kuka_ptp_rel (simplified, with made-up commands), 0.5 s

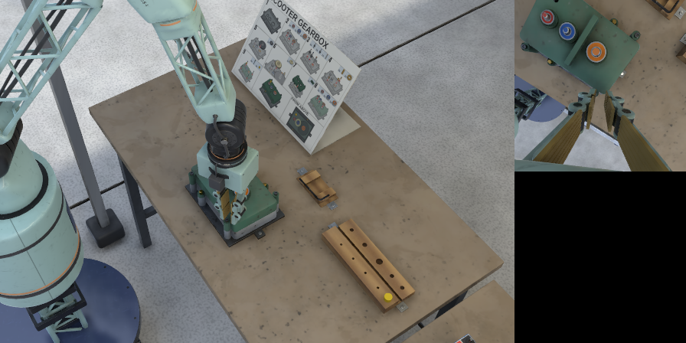R joints 36 32 133 0 16 117, 470 -322 132, 0 0 -100, 45 -89 0, 19. Torso joints 155. Camera 6 -1146 1547, 33 50 -80, 84 -55 0

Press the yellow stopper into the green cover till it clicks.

PTP_REL {A1 3.55, A2 4.91, A3 -12.85, A4 -0.41, A5 7.95, A6 -0.09}
GRIP(40.4)
